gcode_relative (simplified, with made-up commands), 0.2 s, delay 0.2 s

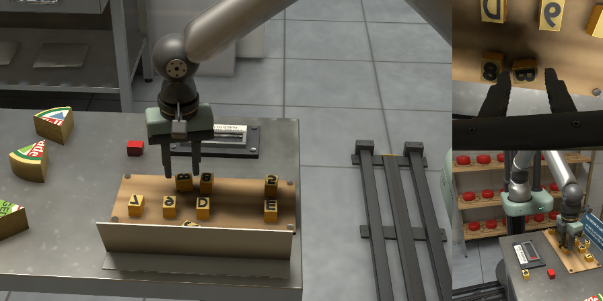R 624 53 914, 0 0 -100, 97 23 0, 38. Camera 470 1041 1683, 6 -80 -59, -100 -7 -1

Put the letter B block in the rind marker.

G91 G1 X0.0 Y0.0 Z-1.8
